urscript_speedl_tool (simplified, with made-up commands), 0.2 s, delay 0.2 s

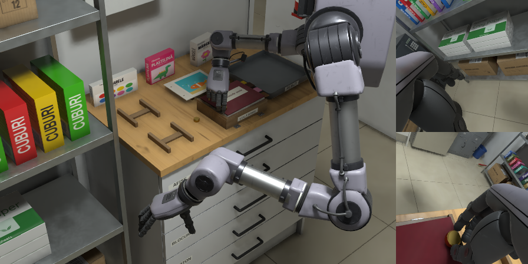R 82 1167 1743, -2 100 0, -11 0 -99, 15, tips 13 32 124, 22 67 127, 5 56 123, -12 43 55, -28 40 51. L -77 1059 1041, 0 100 0, 98 0 -19, 96, tips 15 12 123, 26 -105 124, 5 -106 125, -16 -106 122, -40 -102 103. Base. Camera 1239, 0 59 81, 100 0 0

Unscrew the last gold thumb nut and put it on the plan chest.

right: speedl(in_tool([0.000, 0.000, 0.000, -0.04, 0.00, -0.19]), a=5)
right: rq_move(217)
right: set_thumb([-0.004, -0.060, 0.011])
right: set_index([0.005, 0.050, 0.006])
right: set_middle([0.000, 0.042, 0.006])
right: set_ring([0.000, -0.005, 0.025])
right: set_little([0.004, -0.011, 0.025])
left: speedl(in_tool([0.013, 0.017, 0.011, -0.02, 0.02, 0.00]), a=5)
left: rq_move(0)
left: set_thumb([0.000, 0.000, 0.000])
left: set_index([0.000, 0.000, 0.000])
left: set_middle([0.000, 0.000, 0.000])
left: set_ring([0.000, 0.000, 0.000])
left: set_little([0.000, 0.000, 0.000])
set_base([0.000, 0.002, 0.00])
